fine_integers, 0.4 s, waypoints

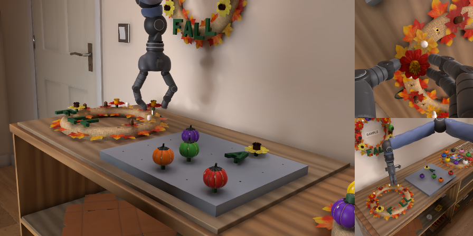R 931 -102 103, -3 -1 -100, -66 75 1, 50, tips 0 -37 176, 15 36 178, -15 35 178. Camera -162 -802 372, 85 47 -24, 49 -87 3
93150,-10197,10271,11019,-29058,10,4958,0,-3663,17602,1517,3573,17771,-1517,3516,17802

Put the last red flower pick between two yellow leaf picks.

93226,-10099,9167,11006,-29027,9,4736,0,-3587,17597,1517,3524,17830,-1517,3365,17786
